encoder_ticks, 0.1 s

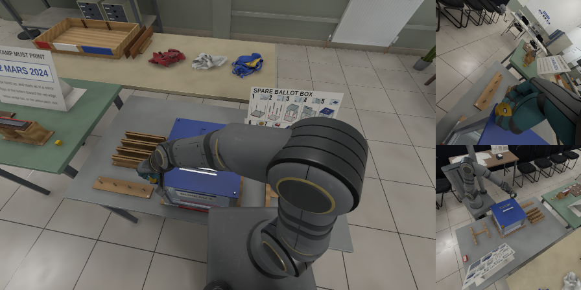R joints -34 8 24 126 28 13 -41, 254 370 261, 0 -1 -100, 31 95 -1, 21, tips 12 23 104, 18 56 105, 4 56 105. Torso joints 579. Base. Head 0 56. Camera 10 160 819, 56 0 -83, 0 -100 0
1661,2136,2315,3477,2367,2198,1581,21,12,23,104,18,56,105,4,56,105,579,0,0,2048,2047,2686

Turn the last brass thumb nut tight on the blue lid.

1356,2118,2051,3492,1953,2167,2163,6,15,48,94,17,42,100,4,46,101,579,0,0,2048,2047,2685
